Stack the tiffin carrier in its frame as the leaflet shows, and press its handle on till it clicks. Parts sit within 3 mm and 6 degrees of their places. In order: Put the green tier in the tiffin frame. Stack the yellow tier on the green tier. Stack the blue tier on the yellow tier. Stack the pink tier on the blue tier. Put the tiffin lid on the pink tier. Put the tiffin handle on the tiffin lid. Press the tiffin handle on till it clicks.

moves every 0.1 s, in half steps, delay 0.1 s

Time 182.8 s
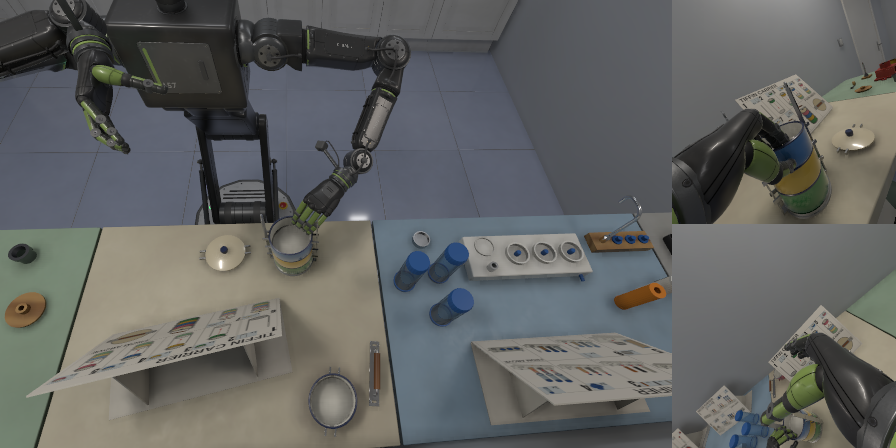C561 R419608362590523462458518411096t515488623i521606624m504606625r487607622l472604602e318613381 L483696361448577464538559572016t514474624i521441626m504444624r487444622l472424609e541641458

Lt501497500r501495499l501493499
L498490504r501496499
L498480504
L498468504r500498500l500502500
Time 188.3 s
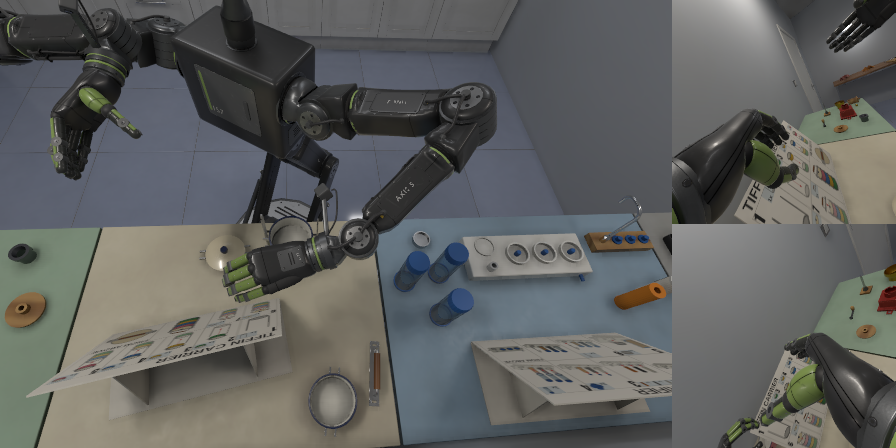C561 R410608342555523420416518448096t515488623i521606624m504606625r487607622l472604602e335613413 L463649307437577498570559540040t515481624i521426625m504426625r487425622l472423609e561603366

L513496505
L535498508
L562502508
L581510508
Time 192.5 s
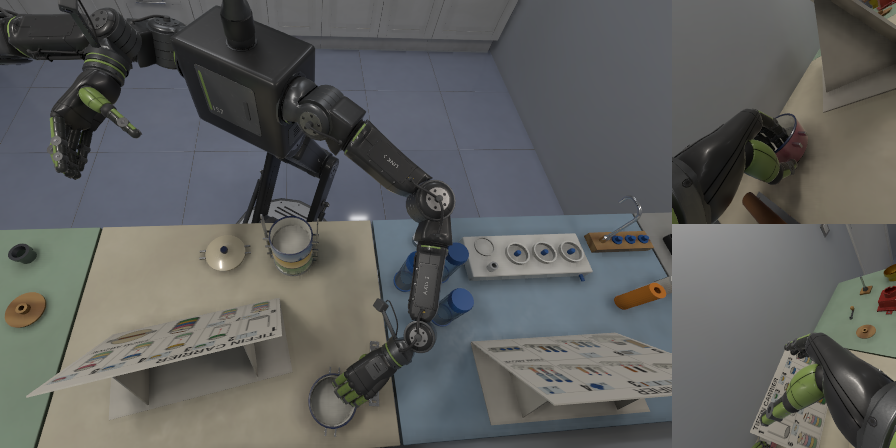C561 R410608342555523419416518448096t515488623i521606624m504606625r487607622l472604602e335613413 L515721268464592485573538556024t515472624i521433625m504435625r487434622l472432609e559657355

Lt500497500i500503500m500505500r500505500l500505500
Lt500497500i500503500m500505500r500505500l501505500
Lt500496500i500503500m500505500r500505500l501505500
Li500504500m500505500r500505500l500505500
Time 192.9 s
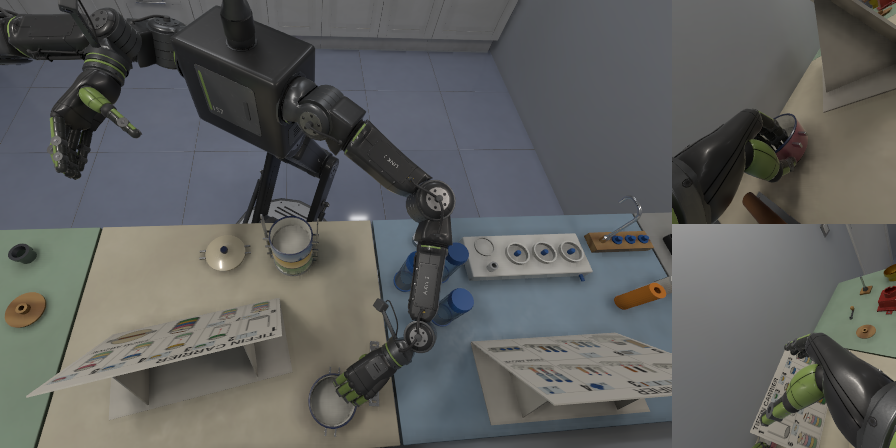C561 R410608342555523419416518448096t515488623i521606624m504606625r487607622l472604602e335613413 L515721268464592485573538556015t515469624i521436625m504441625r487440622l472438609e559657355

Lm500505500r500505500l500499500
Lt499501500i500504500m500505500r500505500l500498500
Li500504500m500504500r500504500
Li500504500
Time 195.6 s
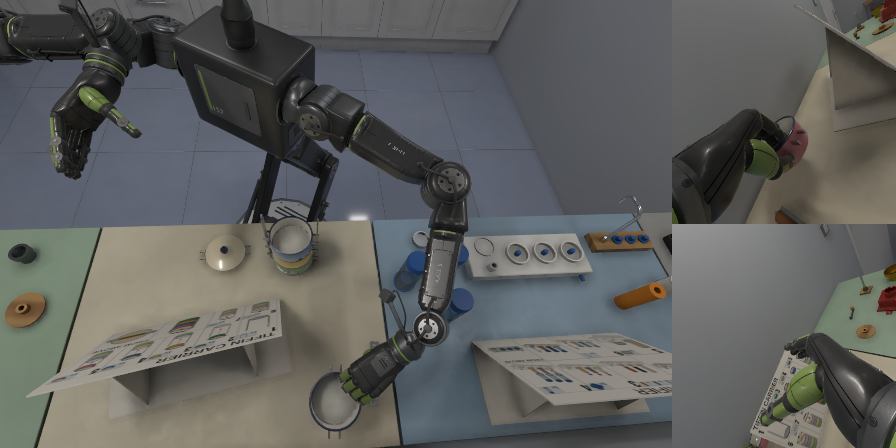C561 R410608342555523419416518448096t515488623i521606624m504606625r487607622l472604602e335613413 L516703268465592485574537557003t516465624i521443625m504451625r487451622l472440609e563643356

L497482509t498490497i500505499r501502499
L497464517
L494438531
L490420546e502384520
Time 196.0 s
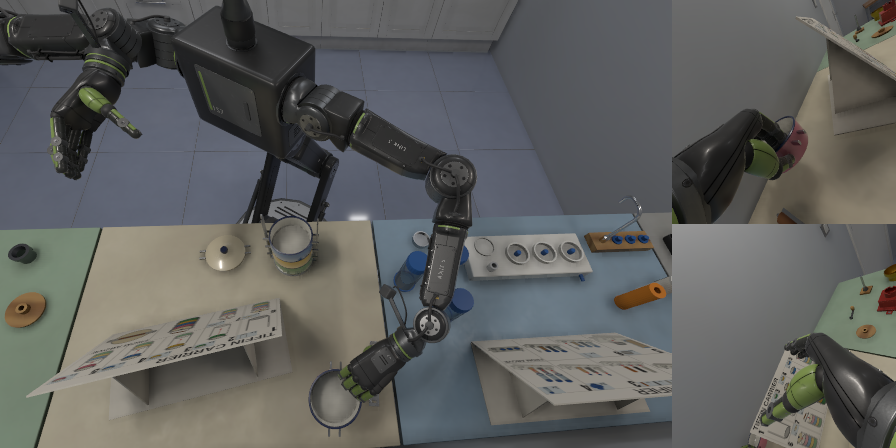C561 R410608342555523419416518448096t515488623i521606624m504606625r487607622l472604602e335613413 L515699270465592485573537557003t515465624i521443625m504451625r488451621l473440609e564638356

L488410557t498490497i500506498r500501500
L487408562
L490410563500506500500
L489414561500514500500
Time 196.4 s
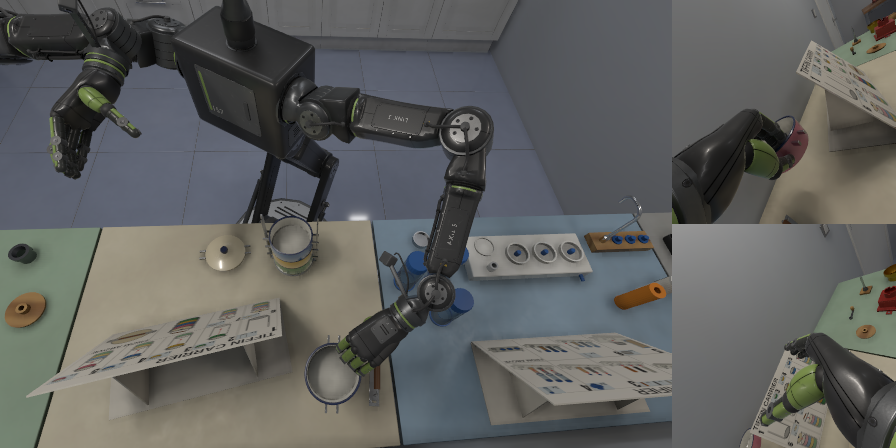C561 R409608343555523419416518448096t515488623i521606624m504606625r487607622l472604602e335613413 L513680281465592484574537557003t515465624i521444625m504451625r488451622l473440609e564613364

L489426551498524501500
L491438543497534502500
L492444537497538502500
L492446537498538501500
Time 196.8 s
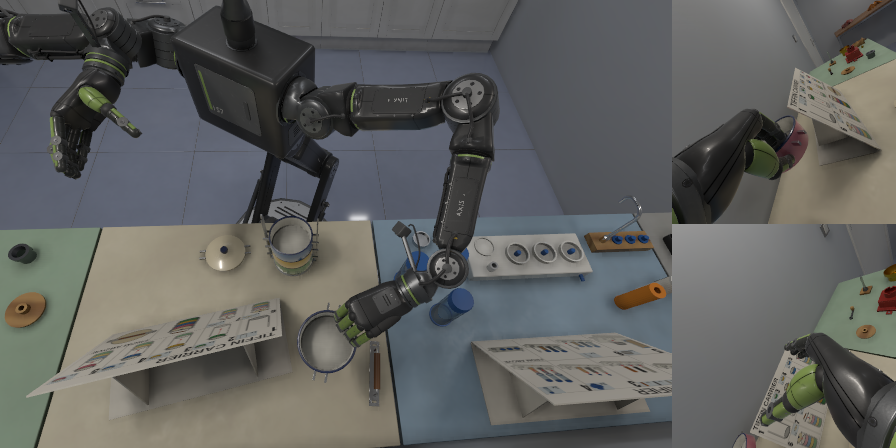C561 R410608342555523419416518448096t515488623i521606624m504606625r487607622l472604602e335613413 L511666291462592490583539541003t515465624i521444625m504451625r488451622l473440609e563602371

L491448540498538501500
L490446541497538502500
L490446541497538502500
L489450544498538501500
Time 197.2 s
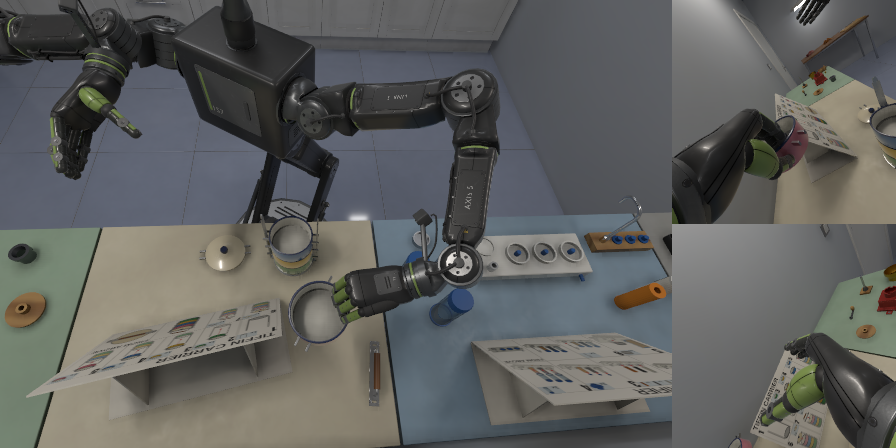C561 R410608342555523420416518448096t515488623i521606624m504606625r487607622l472604602e335613413 L509654300459591499590541516003t515465624i521444625m504451625r488451622l473440609e562600372

L487454548498538501500
L484456550498538504500
L482462551498538504500
L480468555498538504500
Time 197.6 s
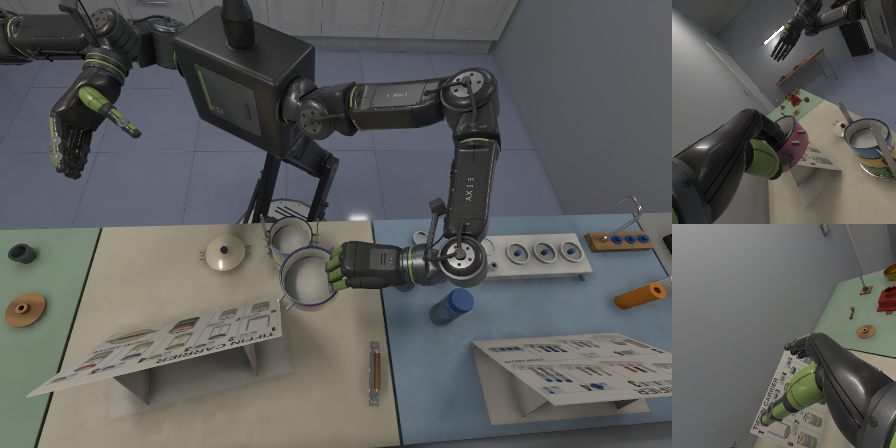C561 R410608342555523419416518448096t515488623i521606624m504606625r487607622l472604602e335613413 L506645310459591509590542490003t515465624i521444625m504451625r488451622l473440609e561600371

L478478559499538503500
L476488560499538503500
L475500559499536503500
L472510558499536503500
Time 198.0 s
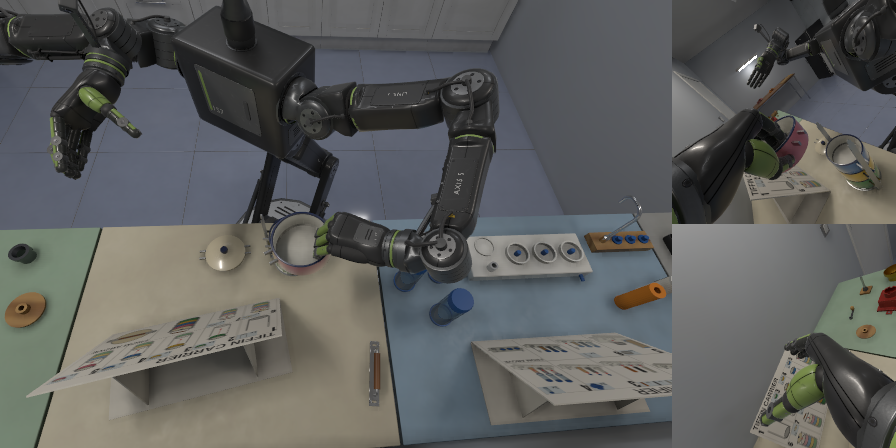C561 R410608342555523419416518448096t515488623i521606624m504606625r487607622l472604602e335613413 L502642322461590520583543465003t515465624i521444625m504451625r488451622l473440609e561600371

L471522554501538504500
L472530551501538504500
L473536545499536503500
L475538541499536503500
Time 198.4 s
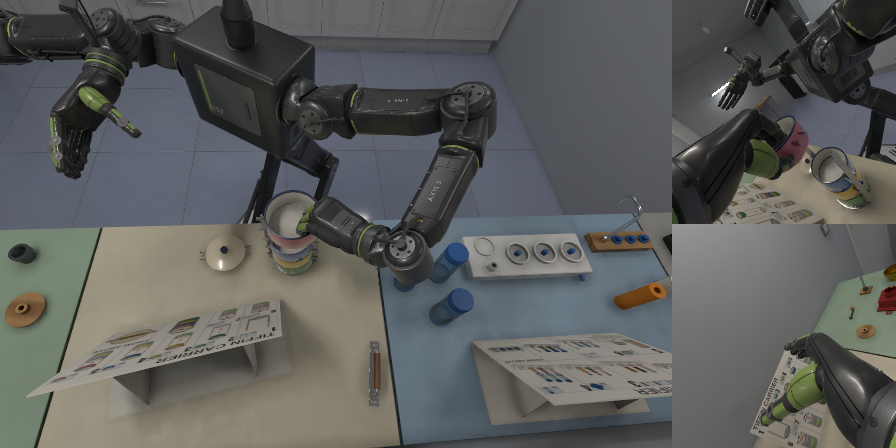C561 R410608342555523419416518448096t515488623i521606624m504606625r487607622l472604602e335613413 L496647333466589530569545443003t515465624i521444625m504451625r488451622l473440609e561603367

L477540538501536504500
L477540533501534504500
L483532524499524503500
L490518517501516502500
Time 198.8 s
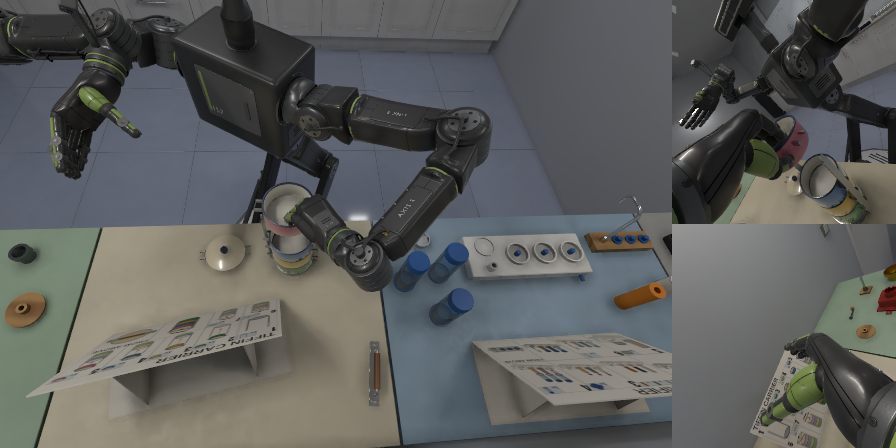C561 R410608342555523419416518448096t515488623i521606624m504606625r487607622l472604602e335613413 L492657341473588538551547428003t515465624i521444625m504451625r488451622l473440609e560610359

L495506511
hold
hold
hold
hold
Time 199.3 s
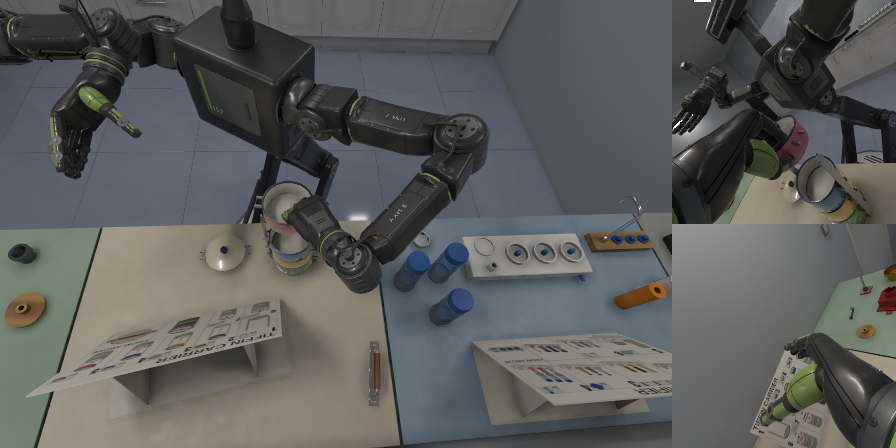C561 R410608342555523419416518448096t515488623i521606624m504606625r487607622l472604602e335613413 L491658342474588540547547426003t515465624i521444625m504451625r488451622l473440609e559612357

hold
hold
L498498504
hold
L499498503
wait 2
L501504502499498498500
L502514503499496498500t497490497i500504499r500502499l499501500
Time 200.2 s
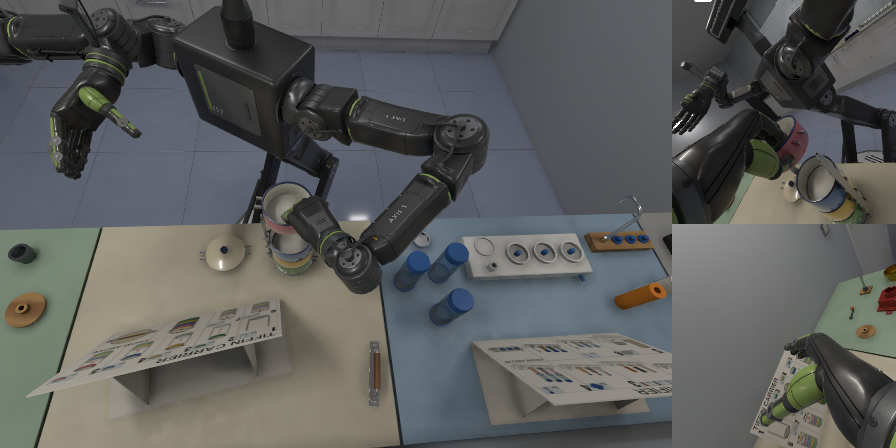C561 R410608342555523419416518448096t515488623i521606624m504606625r487607622l472604602e335613413 L491659342474588540548547426003t515465624i521444625m504451625r488451622l473440609e559612357

L502528503
L501540502
L499542503
L499534503
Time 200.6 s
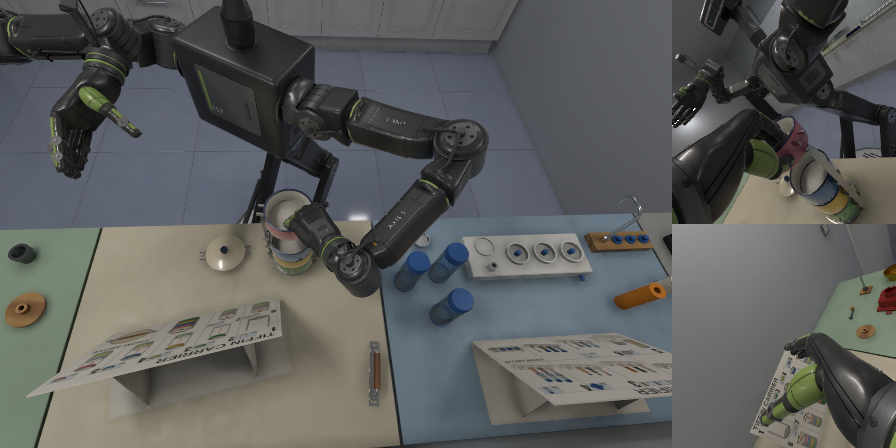C561 R410608342555523419416518448096t515488623i521606624m504606625r487607622l472604602e335613413 L491666342474588539549547427003t515465624i521443625m504451625r487451622l472440609e560615356

L499522503
L499512503
hold
hold
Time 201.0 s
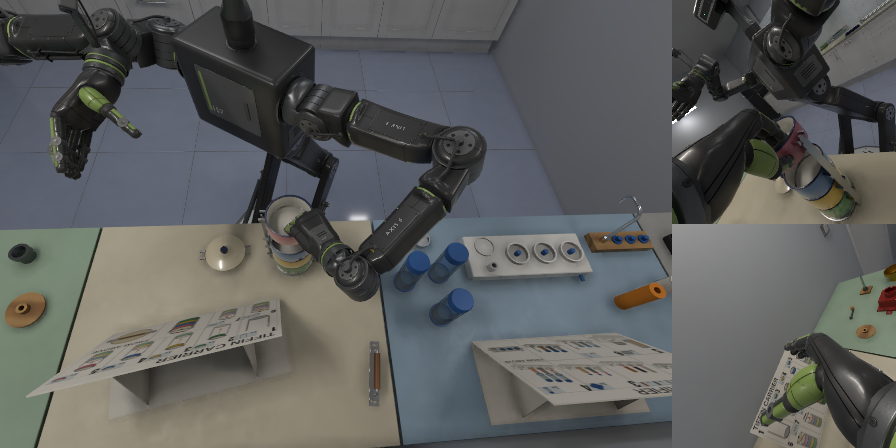C561 R410608342555523420416518448096t515488623i521606624m504606625r487607622l472604602e335613413 L491671342474588539549547427003t515465624i521443625m504451625r487451622l472440609e560617355

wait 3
L498500504502500499500
L498502504i500505498l501502500
L499506503502500499500
L499508503
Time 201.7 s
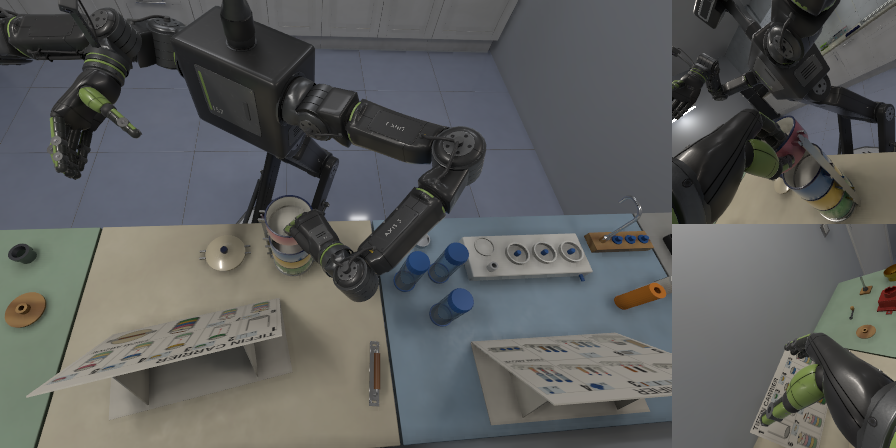C561 R410608342555523419416518448096t515488623i521606624m504606625r487607622l472604602e335613413 L491672342475588540550547427003t515465624i521443625m504451625r487451622l472440609e560618355

L499512503
L499510503
L499508503
L499506503
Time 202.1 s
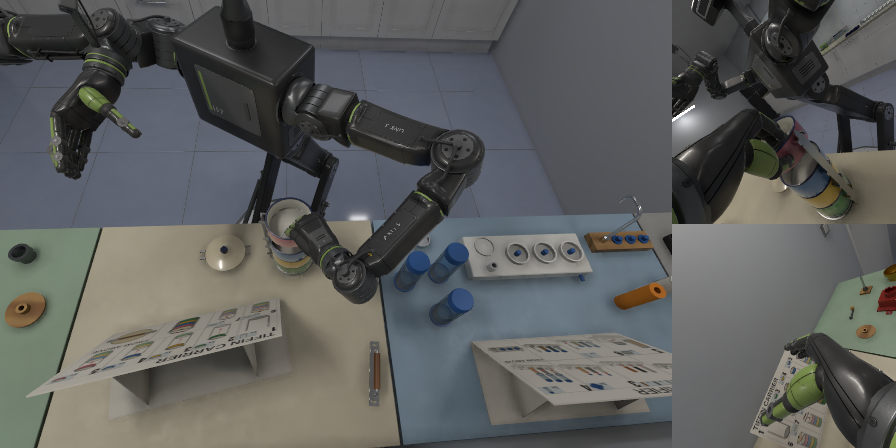C561 R410608342555523419416518448096t515488623i521606624m504606625r487607622l472604602e335613413 L491674342475588540550547427003t515465624i521444625m504451625r487451622l473441609e559619354

hold
hold
hold
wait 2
L498504504
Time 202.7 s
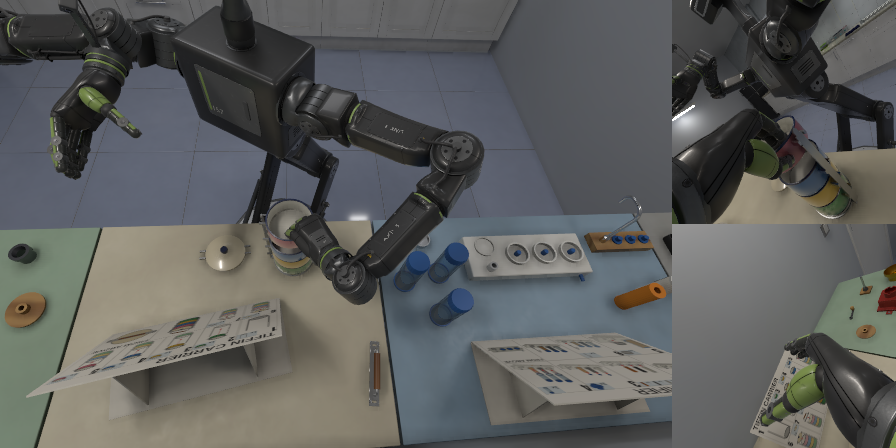C561 R410608342555523419416518448096t515488623i521606624m504606625r487607622l472604602e335613413 L491675342475588540550547427003t515465624i521444625m504451625r487451622l473441609e559619354

L498510504
L498520504500502500500
L498524504497502499500
L498524504497502499500
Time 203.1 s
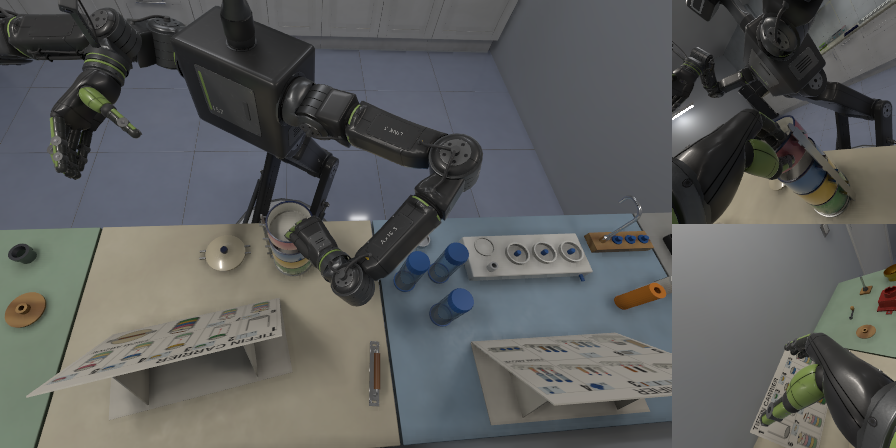C561 R410608342555523419416518448096t515488623i521606624m504606625r487607622l472604602e335613413 L491679342475588540549547427003t515465624i521444625m504451625r487451622l473441609e559620353

L498522504
L499516503
L499510503
L499506503
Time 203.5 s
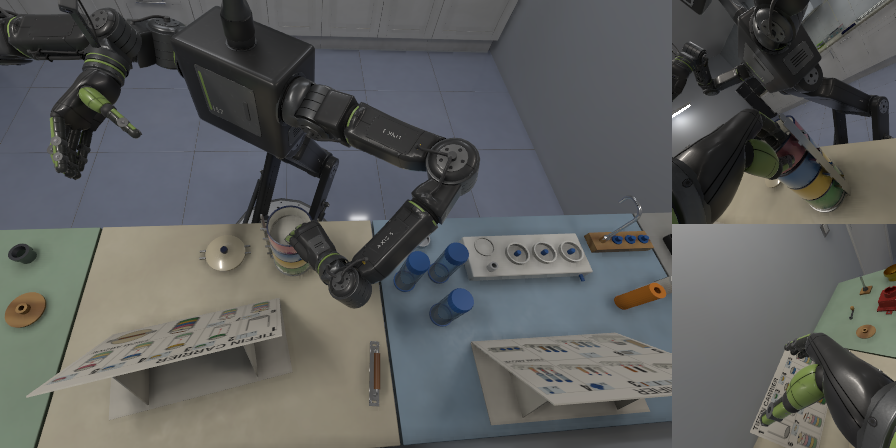C561 R410608342555523419416518448096t515488623i521606624m504606625r487607622l472604602e335613413 L491684342476589539549546426003t515465624i521444625m504451625r487451622l473441609e558621351

L499504503
hold
hold
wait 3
Lt498495498i500503499m500501499r500501500l500501500
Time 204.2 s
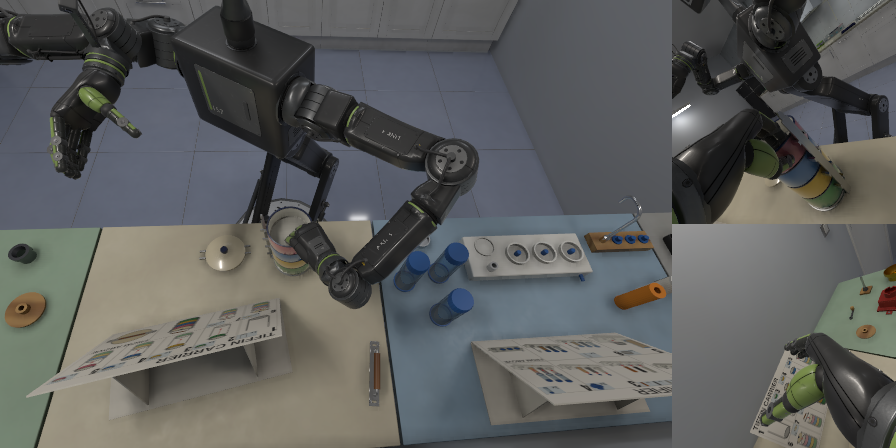C561 R410608342555523419416518448096t515488623i521606624m504606625r487607622l472604602e335613413 L491685342476589539549546426003t515465624i521443625m504451625r487451622l473441609e558621350

Lt500501500i500501500m500501500r500501500l500500501
Lt500502500i500498500m500498500r500498500l500498500
L501500504t500504500i500496500m500496500r500496499l500495500
Lt499510500i500489500m500482500r499485499l500490499
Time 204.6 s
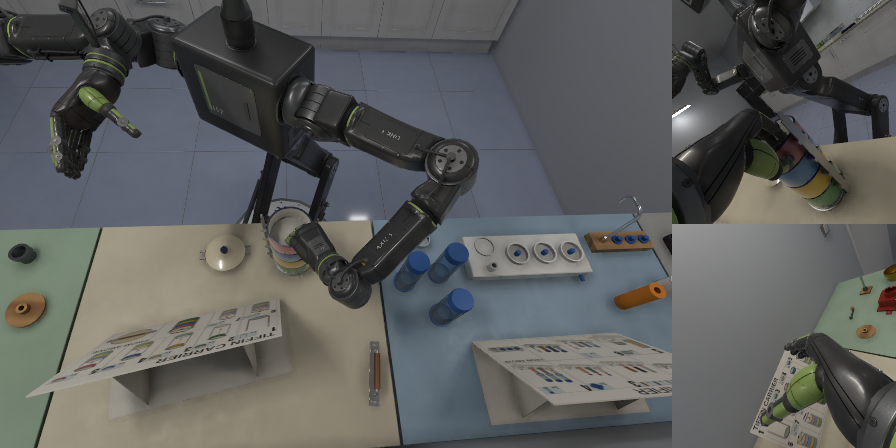C561 R410608342555523419416518448096t515488623i521606624m504606625r487607622l472604602e335613413 L491685342476589539549546426006t515467624i521442625m504450625r487450622l473440610e558621350

Lt500512500i500486500m500485500r499483500
Lt500506500i500493500m500487500r500487501l500494500
Lr501492500l500497500
Lt500498500l500498500
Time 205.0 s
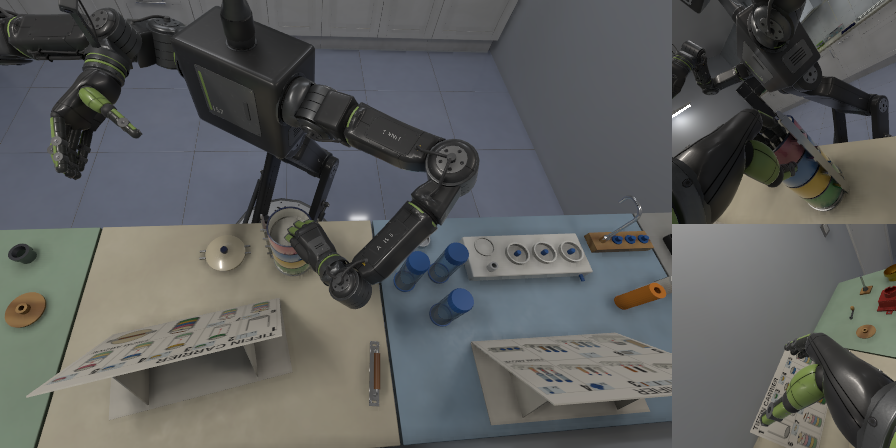C561 R410608342555523420416518448096t515488623i521606624m504606625r487607622l472604602e335613413 L491685342476589539549546426030t515477624i521430625m504433625r487433622l472430610e558621351

Lt500499500r501498500
L499492503
L499482503
L498468504
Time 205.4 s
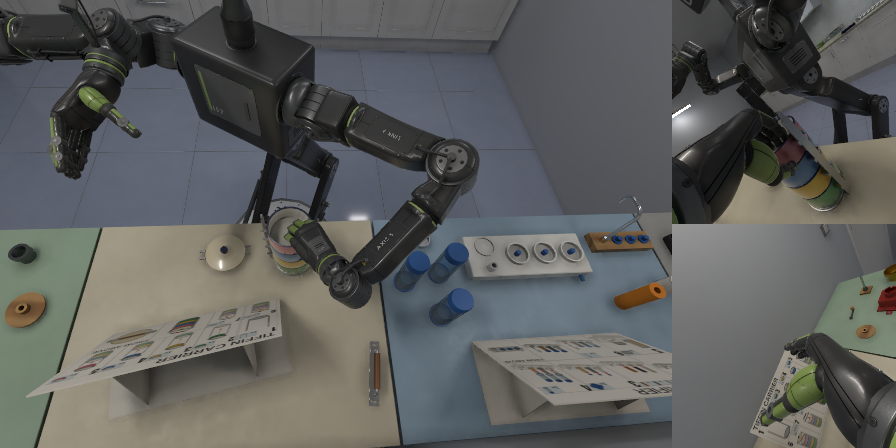C561 R410608342555523419416518448096t515488623i521606624m504606625r487607622l472604602e335613413 L491684342476589539549546426029t515476624i521431625m504432625r488430622l472429609e558621351

L499456506
L501454504
L501462504
L499474503
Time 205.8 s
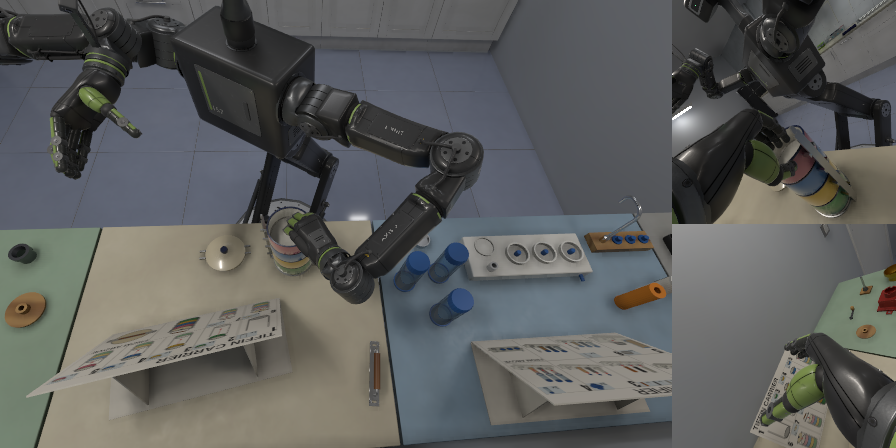C561 R410608342555523419416518448096t515488623i521606624m504606625r487607622l472604602e335613413 L491676342476589539549546426029t515476624i521431625m504432625r488430622l472429609e559620353

hold
hold
hold
hold
hold
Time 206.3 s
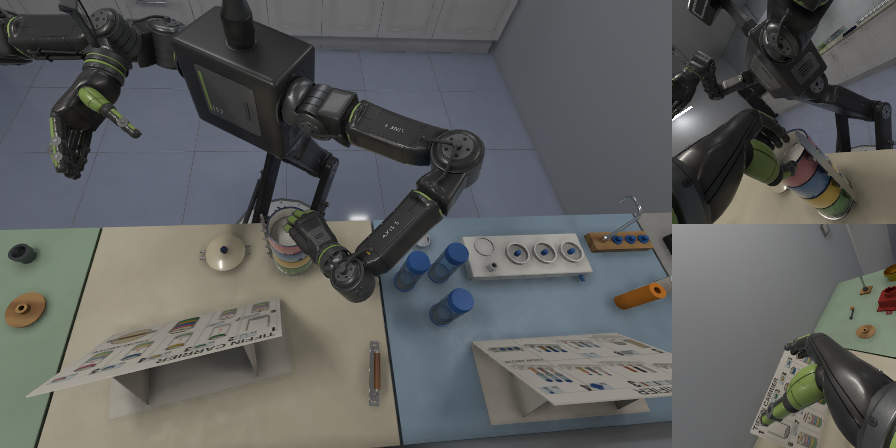C561 R410608342555523419416518448096t515488623i521606624m504606625r487607622l472604602e335613413 L491674342476589539549546426029t515476624i521431625m504432625r488430622l472429609e559619354

Rm500499500
Ri498500500m500485500r500492501l500499501
Ri496500500m500453485r500462496l502480507
Ri495500500m501445465r502437471l505448498
Rm502459453r502447450l507438471
Ri498500500m502483465r502475452l505460452
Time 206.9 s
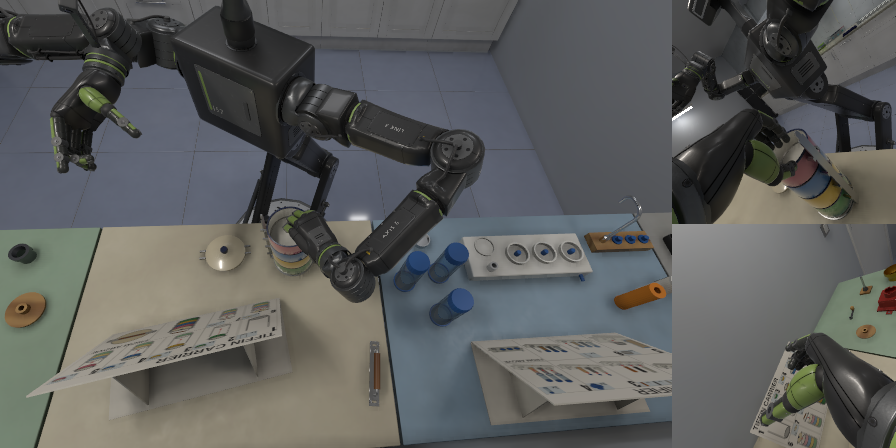C561 R410608342555523419416518448080t515488623i517606624m504560610r487565615l474579609e335613413 L491674342476589539549546426029t515476624i521431625m504432625r488430622l472429609e559619354

Rr501496474l502487464
Rl500500483
Rr500500498
Rr500500498l500501497 L499494503500498500500
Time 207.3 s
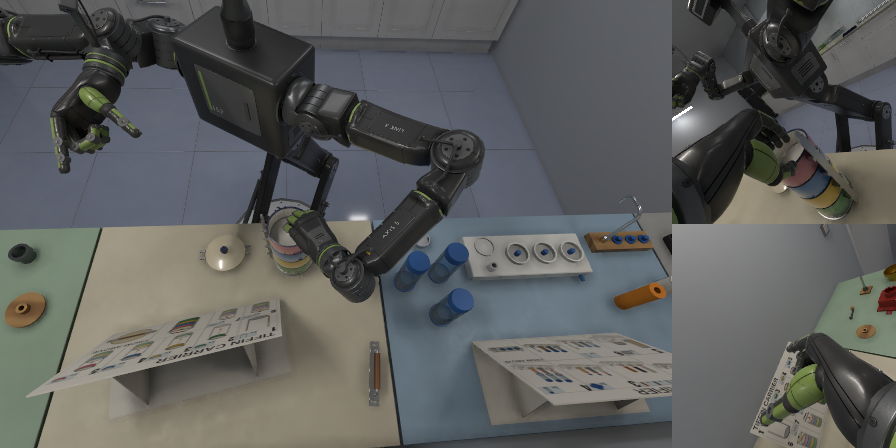C561 R410608342555523419416518448072t515488623i515605624m506543575r490540568l478538563e335613413 L491674342476589539549546426029t515476624i521431625m504432625r488430622l472429609e559619354

L499486503500494500500
L501474502503486501500
L502460499506474501500
L502450496507468503500
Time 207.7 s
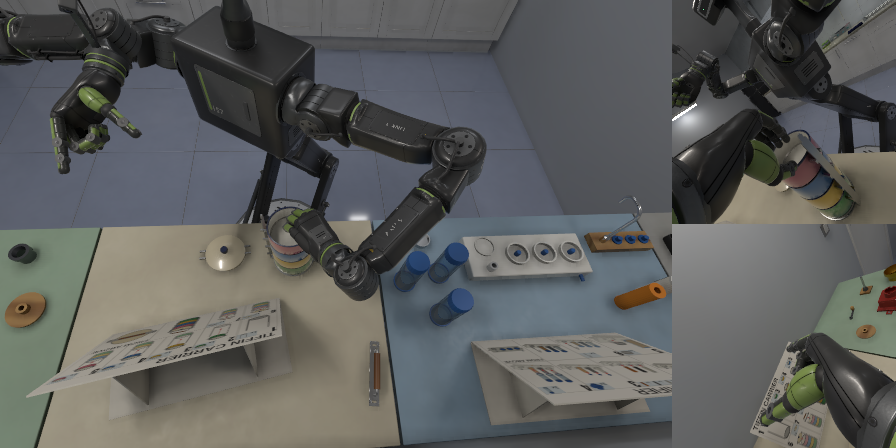C561 R410608342555523420416518448072t515488623i515606624m506543575r490540566l478539560e335613413 L491671342474588539552547429029t515476624i521431625m504432625r488430622l472429609e561618356

L503446491506466505500
L503448486506464505500
L504448481506464505500
L504450478506464505500
